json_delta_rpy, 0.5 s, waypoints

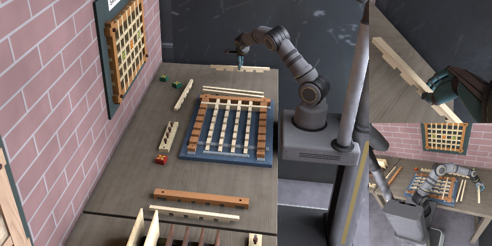R 397 -456 73, 0 -1 -100, 2 -100 1, 12, tips 12 28 105, 18 52 105, 3 52 105. Base. Camera 275 1659 1072, 17 -83 -54, -98 -18 -2

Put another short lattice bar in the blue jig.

{"arm": {"position": {"x": -0.4, "y": 216.4, "z": 0.7}, "rotation": {"roll": 0.4, "pitch": 0.6, "yaw": -0.4}, "grip": 0.10, "thumb": {"thumb_x": 0.1, "thumb_y": 2.7, "thumb_z": -0.7}, "index": {"index_x": -0.1, "index_y": -1.0, "index_z": -0.9}, "middle": {"middle_x": 0.1, "middle_y": -1.0, "middle_z": -0.4}}}
